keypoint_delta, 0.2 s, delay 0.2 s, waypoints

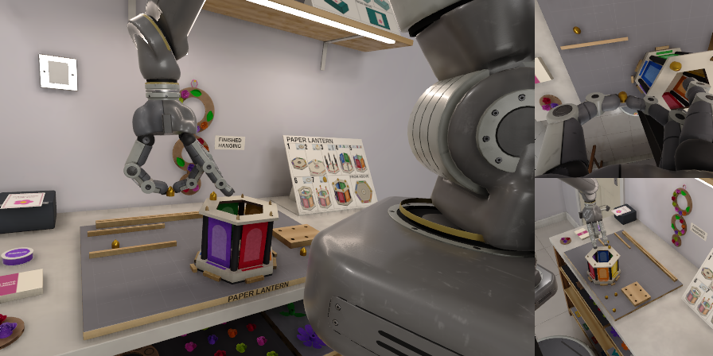R -173 173 586, 10 99 4, 93 -10 35, 9, tips 0 -18 158, 30 103 172, 0 14 159, -30 107 171. Base. Camera 351, 2 21 98, 100 -10 0

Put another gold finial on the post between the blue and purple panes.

R571510507510499501494501496t500503499i500500500m500495498r500507495 B500500500
